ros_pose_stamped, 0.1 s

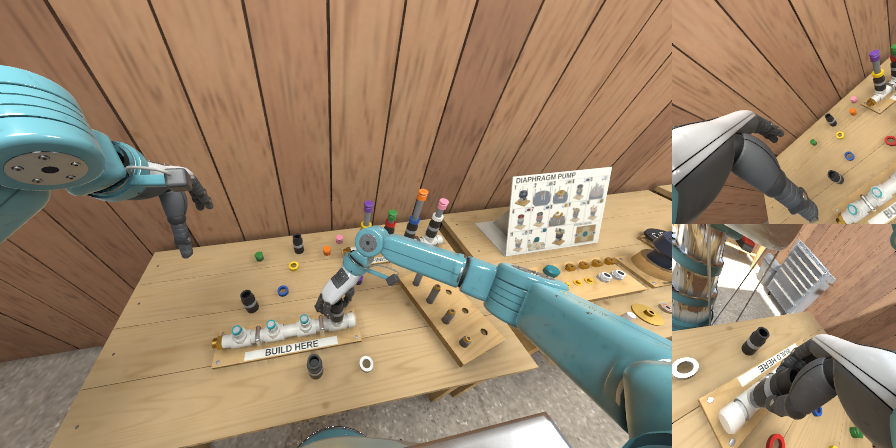R 405 -68 127, 0 -1 -100, -33 94 -1, 32, tips 15 23 124, 22 69 125, 4 70 125. L 441 172 439, 0 0 -100, -100 0 0, 96, tips 15 12 123, 21 -106 124, 4 -106 125. Base. Camera 122 -15 701, 72 -13 -68, -17 -98 0
right_pose: {position: {x: 0.4053, y: -0.0676, z: 0.1268}, orientation: {x: -0.170, y: 0.985, z: -0.005, w: 0.000}}
right_gripper: {position: 0.0319}
right_thumb: {thumb_x: 0.0145, thumb_y: 0.0229, thumb_z: 0.1244}
right_index: {index_x: 0.0219, index_y: 0.0695, index_z: 0.1253}
right_middle: {middle_x: 0.0038, middle_y: 0.0702, middle_z: 0.1253}
left_pose: {position: {x: 0.4405, y: 0.1722, z: 0.4395}, orientation: {x: 0.707, y: -0.707, z: 0.000, w: 0.001}}
left_gripper: {position: 0.0960}
left_thumb: {thumb_x: 0.0152, thumb_y: 0.0120, thumb_z: 0.1231}
left_index: {index_x: 0.0212, index_y: -0.1057, index_z: 0.1242}
left_middle: {middle_x: 0.0041, middle_y: -0.1062, middle_z: 0.1253}
base: {forward: 0.0000, left: 0.0000, turn_left: 0.000}

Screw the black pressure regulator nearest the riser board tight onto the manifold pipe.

right_pose: {position: {x: 0.4053, y: -0.0661, z: 0.1268}, orientation: {x: 0.067, y: 0.998, z: -0.003, w: 0.000}}
right_gripper: {position: 0.0169}
right_thumb: {thumb_x: 0.0165, thumb_y: 0.0370, thumb_z: 0.1216}
right_index: {index_x: 0.0209, index_y: 0.0612, index_z: 0.1234}
right_middle: {middle_x: 0.0040, middle_y: 0.0663, middle_z: 0.1243}
left_pose: {position: {x: 0.4406, y: 0.1723, z: 0.4394}, orientation: {x: 0.707, y: -0.707, z: 0.000, w: 0.000}}
base: {forward: -0.0001, left: 0.0000, turn_left: 0.000}
